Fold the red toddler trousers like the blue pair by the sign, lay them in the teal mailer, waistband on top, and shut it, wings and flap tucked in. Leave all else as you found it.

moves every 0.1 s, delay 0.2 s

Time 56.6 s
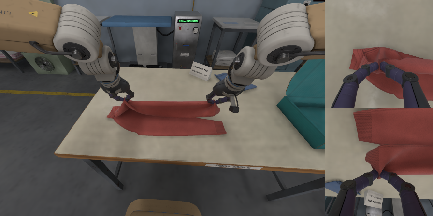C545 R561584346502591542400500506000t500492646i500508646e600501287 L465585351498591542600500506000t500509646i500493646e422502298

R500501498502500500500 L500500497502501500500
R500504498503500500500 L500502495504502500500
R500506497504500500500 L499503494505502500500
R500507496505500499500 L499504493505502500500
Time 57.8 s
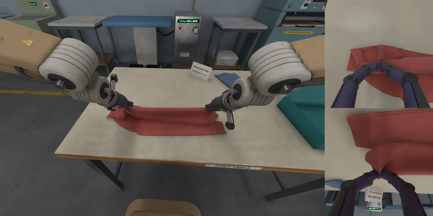C545 R561592342503582557400500505000t500492646i500508646e602506289 L465591345502581559600499498000t500509646i500493646e419505298

R499510487505500500500 L498512489508504500500
R499510486505500499500 L498511489508504500500
R499510484505500499500 L498511489507503499500
R500509483505500499500e481505508 L498512489507502499500
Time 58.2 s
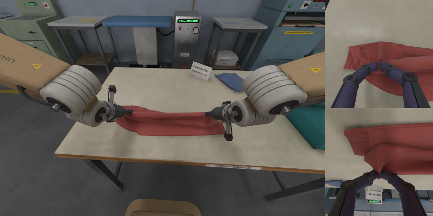C545 R560597338503577564400499505000t500492646i500508646e600509291 L464596341505573568600500492000t500509646i500493646e421508301

R500508484504500499500e479503507 L498511490507502500500
R499508484504501500500 L499510490506502500500
R499507485503501500500 L499509491505502500500e529510505
R500505487503500499500e474502505 L500508493504502500500e531507503
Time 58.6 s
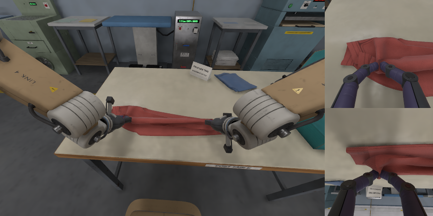C545 R560601332503572569400500505000t500492646i500508646e592511294 L463601338509566575599500489000t500509646i500493646e428514304

R500502492e481499502 L500504495503501500500
hold
R500499498500501500500
hold
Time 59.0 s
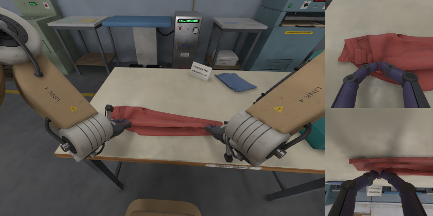C545 R560604328504569572400500505000t500492646i500508646e581512296 L463604336511562578599500486000t500509646i500493646e440517306

hold
hold
hold
L501498496
R500499497
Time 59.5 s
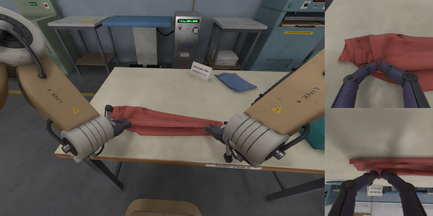C545 R560604328504569572400500506000t500492646i500508646e580512296 L463604336511561578599500486000t500509646i500493646e441517306

hold
L500499497
hold
hold
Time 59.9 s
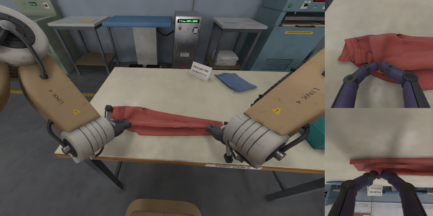C545 R560604327504569572400500506000t500492646i500508646e580512296 L464604335511562578599500486000t500509646i500493646e442516305

hold
R499490501 L500492501e487490498
R499481504 L501485504499499500500e478483495
R500478506 L502482506e472483494
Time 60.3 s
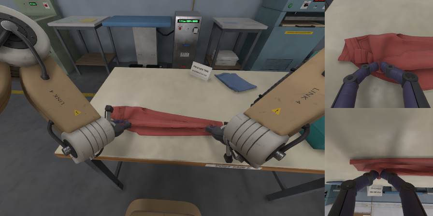C545 R560604327504570572400500506000t500492646i500508646e580512296 L464604335511562578599500486000t500509646i500493646e442517305

R501479508 L502483506e472485494
R501481510 L501483507499500500500e473489494
R501483510 L501484508499499500500
R501484511 L501485509
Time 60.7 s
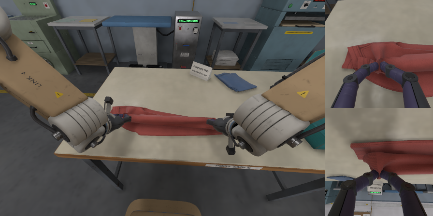C545 R560595331504569572400500506000t500492646i500508646e586505293 L464597339510562578599500487000t500509646i500493646e434509303

R501485512 L501485510499499500500
R501487512 L502486510
R501488513 L501487511
R502490515 L501488512499499500500
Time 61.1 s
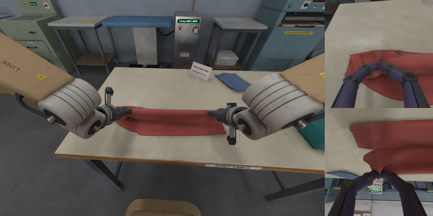C545 R561590336504570572400500506000t500492646i500508646e593502290 L464592343509564577599500489000t500509646i500493646e426506300

R502492517 L501488513
R502493520 L502488515499498500500
R502493524 L501488518499498500500
R502495524 L502489518499498500500
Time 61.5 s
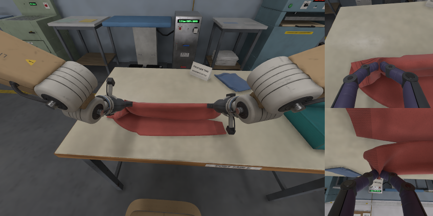C545 R561586343504570572400500506000t500492646i500508646e598502288 L465587349508565576599500490000t500509646i500493646e421504299

R501496523 L501490517499498500500
R501496517 L501492512499498500500
R500497510 L500495507499498500500
R500501503e499502501 L500498500
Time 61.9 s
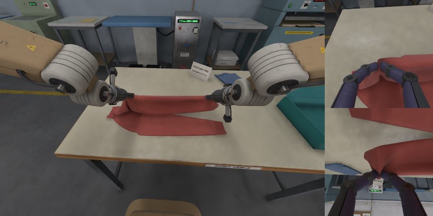C545 R562585354504570571400500506000t500492646i500508646e601505289 L465583357505566575600500493000t500509646i500493646e420503298

R500505500e498503502 L500500496
R500508499 L499502493
R499511499 L499503492
R499512499 L499504491
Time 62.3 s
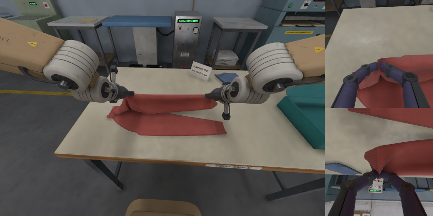C545 R562586356504570572400500506000t500492646i500508646e601505289 L465583357504567574600500495000t500509646i500493646e420503298

R499512498 L500504490
R499511497 L499505490
R499510496 L499506490501501500500e503501502
R499510495 L499507489501502500500
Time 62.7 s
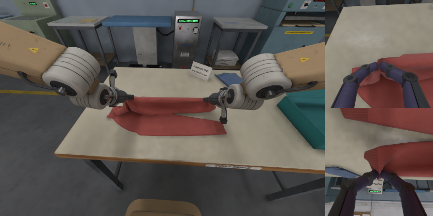C545 R562591356504570572400500506000t500492646i500508646e600509291 L465585354504567574600500494000t500509646i500493646e421504298

R499510493 L499507488502502500500
R499510491 L498508488
R499508490 L499509489501501500500
R499507490 L499509489501501500500
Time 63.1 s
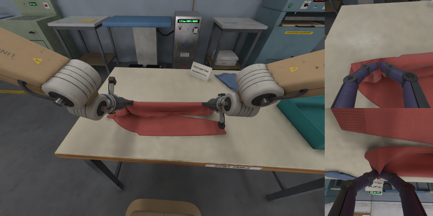C545 R561597354504570572400500506000t500492646i500508646e599512293 L465589350506565576600500492000t500509646i500493646e422505299

R499506489 L499508489502501500500
R499504487 L499508490502501500500
R500502486 L499508490502502500500
R500502484e496499501 L499508490
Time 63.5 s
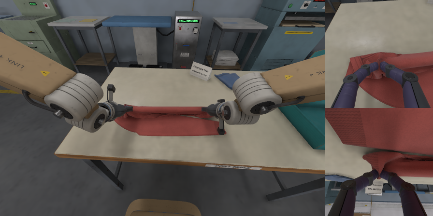C545 R561600350504570572400500506000t500492646i500508646e598514294 L464593346507564577600500491000t500509646i500493646e424507301

R500503483e494498501 L499508490501501500500
R499502483 L499509491501501500500
R499502484 L499508491501501500500
R499501484 L499507490501501500500
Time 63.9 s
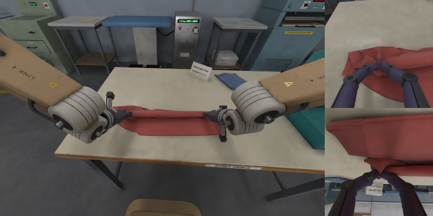C545 R561601343504569572400500505000t500492646i500508646e596513294 L464597342509562578599500488000t500509646i500493646e428510302

R499502484 L500507490
R500502484 L500507491500501500500e512504502
R500502483 L499507491e514502501
R499500484 L499506491
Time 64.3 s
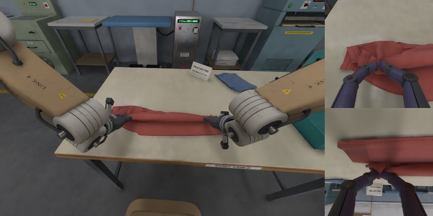C545 R560603337504569572400500505000t500492646i500508646e593513295 L464601339510562578599500487000t500509646i500493646e432513304

R499500485 L500505492
R499500490 L500503494
hold
hold
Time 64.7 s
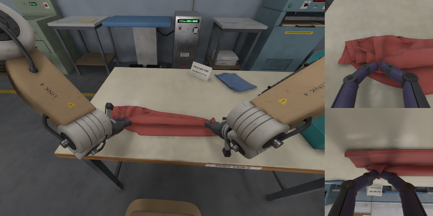C545 R560603331504569572400500505000t500492646i500508646e587513296 L464603337511562578599500486000t500509646i500493646e438514305

hold
R500499498 L500499498501501500500
Rt500527483i500463473 Lt500473483i500537473
R501499497t500507494i500486490 L500499496t500492494i500514490
R501499496t500482499i500515499 L499499495t500517499i500484499
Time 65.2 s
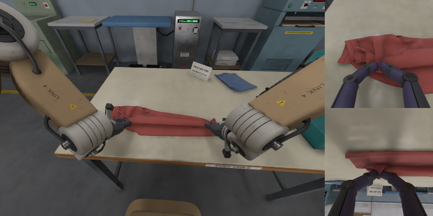C545 R560603331504569572400500506000t500492646i500508646e586513296 L464604337511561578599500486000t500509646i500493646e440514305

R501499496t500473500i500526500 Lt500525500i500473500
R501498496t500470501i500531501 L499498496t500527501i500468502
R501498496t500484501i500520502 L499498495t500515501i500479502
R501499496t500496500i500508500 L499499495t500504500i500492500
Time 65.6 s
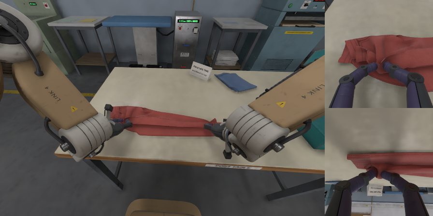C545 R561604330504570572400500506009t500485644i500511644e585513296 L463604336512561578599500486009t500516645i500490644e441515305

R501499496i500500501 L500499495e508498499
R501499495t500502500i500499500 L499499495499500500500i500501500e504496498
R501498495499500500500 L499498495498500501500t500499500e492495499
R500498495498500500500 L499498494497499501500
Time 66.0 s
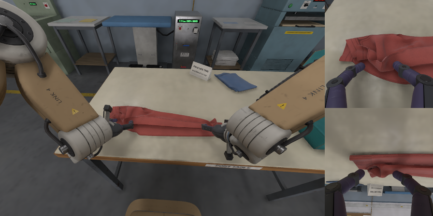C545 R561604329504570572400500506055t500464646i500535646e585513296 L463604335512561578599500485054t500536646i500465646e444514304

R500497495497500500500 L499498494496500500500
R501497495497500500500 L499497494496500500500
R501496495498500500500 L499496494497500501500
R502496495498500501500 L499496494497500501500
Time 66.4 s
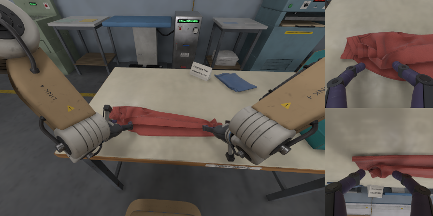C545 R562604328504571570400500506053t500465646i500535647e586512296 L462604334511565576599500486053t500535646i500465647e439512304

R502496495498500501500 L500496495496500500500
R502495496497500500500 L499494495495499500500
R502493496494500500500 L498492495493498501500e470494495
R503490496493500500500 L498490495491498501500e469492492
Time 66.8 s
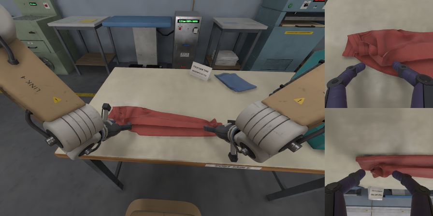C545 R562603326503574568400499506053t500465646i500535647e590510295 L462603332510568572599500486053t500535646i500465647e434510303

R502486496493500501500 L499487496490497501500
R502483497493500501500 L499483496490497501500
R503482497493500500500 L498481496490497501500
R503480497493500500500 L498480497490497501500
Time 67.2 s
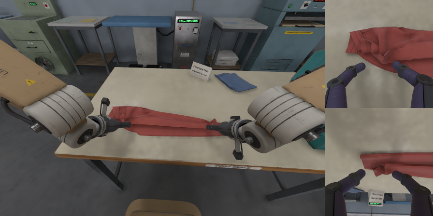C545 R564599325503579561400500506053t500465646i500535647e598506290 L461599330507576564599500489053t500535646i500465647e424505300

R504478497492500501500e517484481 L497478497490497501500
R503482497494500501500e513488485 L498481497493498500500
R501490498 L499490498496499500500
hold
